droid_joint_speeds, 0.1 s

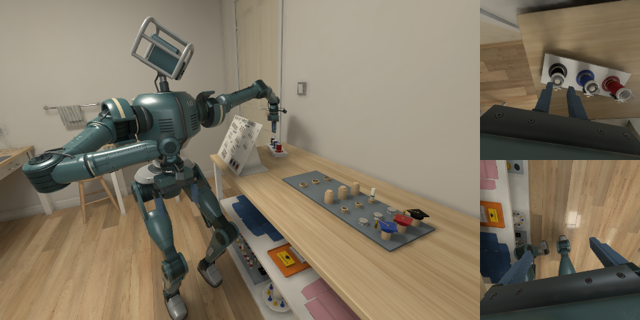R joints 70 48 -74 121 -101 97 -110, 377 -173 109, 0 0 -100, 0 -100 0, 110. L joints 144 68 82 53 -133 -70 -63, -5 789 131, 0 -1 -100, 78 -63 0, 28. Torso joints 358. Base. Camera 970 -428 484, -70 63 -34, 68 73 -5

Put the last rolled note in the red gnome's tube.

[0.01, 0.00, 0.00, 0.02, 0.00, 0.01, 0.02, 0.00, 0.01, 0.02, -0.01, -0.04, 0.01, -0.02, 0.01, 0.75, 0.000, 0.172, -0.066, -0.01]
